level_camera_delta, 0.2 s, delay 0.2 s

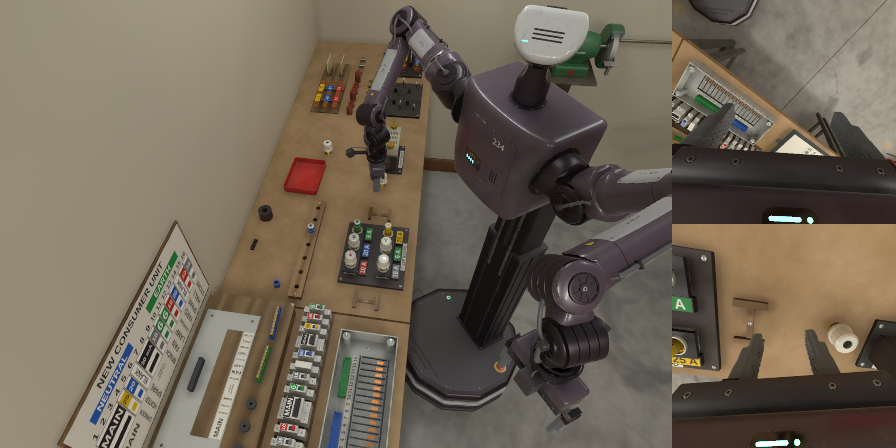R 81 1145 1122, 0 100 0, -5 0 100, 47. L 283 779 261, 0 100 0, 43 0 -90, 110. Base. Camera 1249, -4 77 63, 100 5 0

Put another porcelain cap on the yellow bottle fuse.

R525514570500407500500 L500500500500500500500 B500500500
